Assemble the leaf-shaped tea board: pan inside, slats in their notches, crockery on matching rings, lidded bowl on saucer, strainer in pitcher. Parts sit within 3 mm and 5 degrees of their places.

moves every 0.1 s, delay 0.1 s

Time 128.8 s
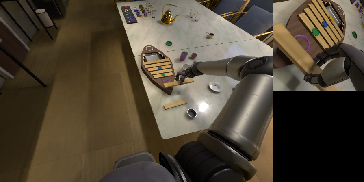C555 R573643369503599488474512596028t514518605i518559606m504558606r492534555e579549296 E485555

B527505498
B536507497
B545509497
B552510497
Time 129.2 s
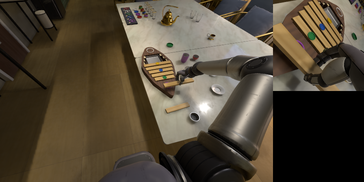C555 R572643370503599488474512596028t514518605i518559606m504558606r492534555e578549297 E485555

B558511496
B562511496
B565512496
B566512495
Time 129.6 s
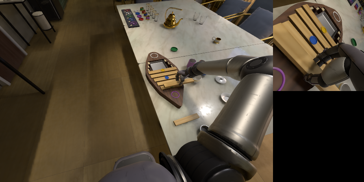C555 R572643369503599488474512596028t514518605i518559606m504558606r492534555e578549296 E485555

B566512495
B564512496
B560511496
B555510496
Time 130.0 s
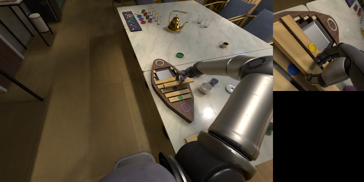C555 R572643369503599488474512596028t514518605i518559606m504558606r492534555e579549296 E485555

B548509497
B539508497
B530506498
B521504499
